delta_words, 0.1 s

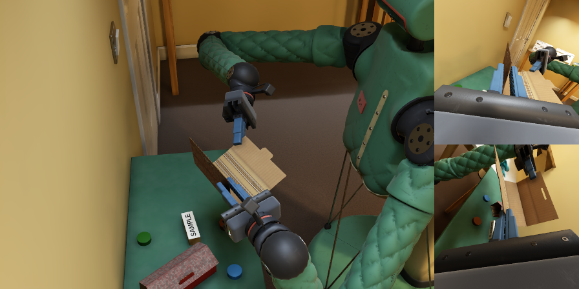R 28 805 960, -9 27 -96, -37 -90 -22, 0. L -4 758 757, -50 -1 87, 86 -11 50, 13. Camera 1008, -2 65 76, 100 3 0

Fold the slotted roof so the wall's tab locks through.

R right 0 open 1 L right 0 tipaway 0 close 13
